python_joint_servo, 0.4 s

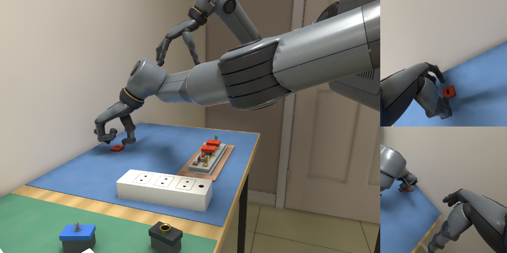R joints 24 60 -3 129 54 -97 41, 533 -289 228, 0 0 -100, 100 0 0, 96, tips 17 -13 122, 29 106 123, 6 107 125, -18 107 121. L joints 71 12 -75 62 38 -66 74, 692 -91 17, 0 0 -100, -100 0 0, 21, tips 17 -21 108, 26 -72 110, 6 -44 75, -13 -40 66. Torso joints 586. Base. Camera 425 622 296, 8 -95 -30, -100 -8 -1
right.servo_j([0.425, 1.056, -0.049, 2.255, 0.948, -1.691, 0.716])
right.gripper.move(0.096)
right.move_thumb(0.017, -0.013, 0.122)
right.move_index(0.029, 0.106, 0.123)
right.move_middle(0.006, 0.107, 0.125)
right.move_ring(-0.018, 0.107, 0.121)
left.servo_j([1.247, 0.216, -1.311, 1.082, 0.659, -1.144, 1.288])
left.gripper.move(0.021)
left.move_thumb(0.017, -0.021, 0.108)
left.move_index(0.026, -0.072, 0.110)
left.move_middle(0.006, -0.044, 0.075)
left.move_ring(-0.013, -0.040, 0.066)
torso.move(0.586)
base.move(0.000, 0.000, 0.000)

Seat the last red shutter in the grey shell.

left.servo_j([1.229, 0.195, -1.324, 1.045, 0.642, -1.114, 1.294])
left.move_thumb(0.018, -0.021, 0.108)
left.move_index(0.026, -0.071, 0.110)
